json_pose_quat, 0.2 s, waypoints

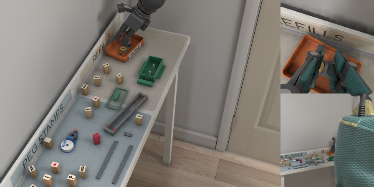R 805 -510 64, 51 -9 -86, -18 -98 0, 20. Camera 534 758 1068, 11 -69 -71, -99 -16 0
{"arm": {"position": [0.805, -0.510, 0.064], "rotation": [0.022, 0.960, -0.089, 0.266], "gripper": 0.020}}

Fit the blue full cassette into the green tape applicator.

{"arm": {"position": [0.810, -0.480, 0.090], "gripper": 0.060}}
